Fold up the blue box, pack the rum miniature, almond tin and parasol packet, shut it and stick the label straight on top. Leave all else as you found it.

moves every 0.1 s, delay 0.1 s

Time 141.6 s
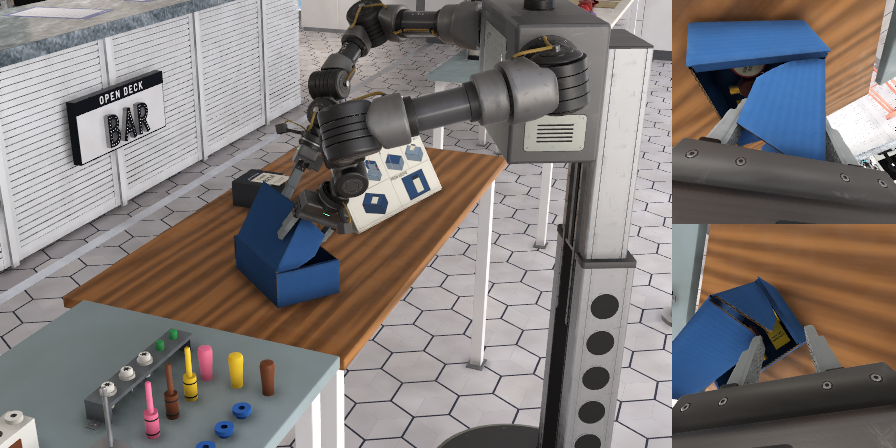C523 R472689759454584470491529595051e526597830 L479699705447580526417456465078e507612630

R500484521 L500492506503497492500
R495488525e513488514 L500491506503496491494
R495493519 L500491506503496490500
R498497508 L500492506503496490494
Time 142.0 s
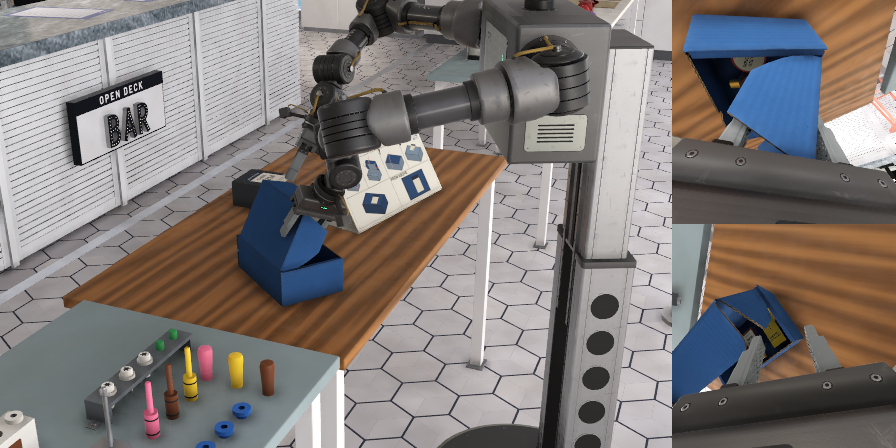C523 R471683768454584470491529595051e531593836 L479695707455585527415468459061e507610630

L499491506503496491500
L500492506503496491494
L500492506503496491500e499493505
L500491506503496491500e499493505
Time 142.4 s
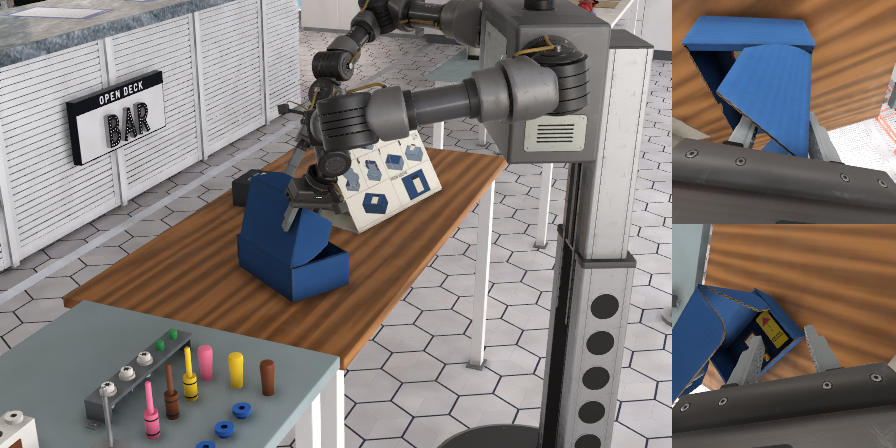C523 R471683769454584470491529595051e532593836 L479692709466589528414482453050e506608632

L499494504502497494500e499495503
L500498501
L500499500
hold
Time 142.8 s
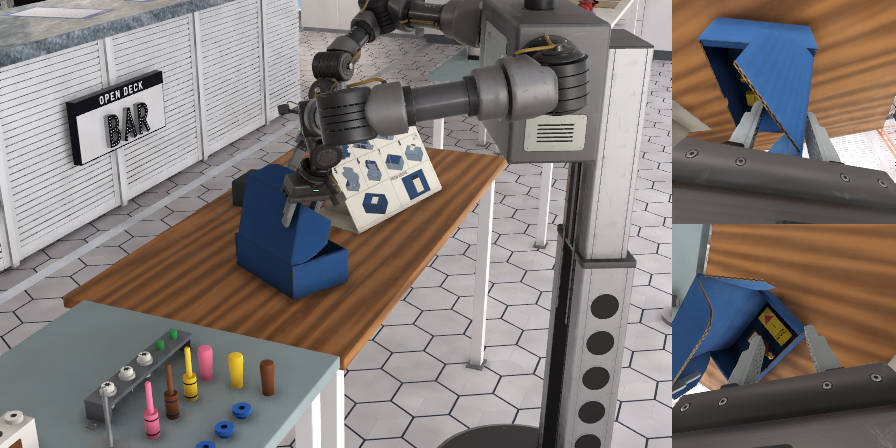C523 R471683769454584470491529595051e532593836 L479690711471591530414489450049e506606632

hold
R494500499502489504497 L503495496500500500506
R488499498505478508500 L506487491
R485499498506474509500 L511473485
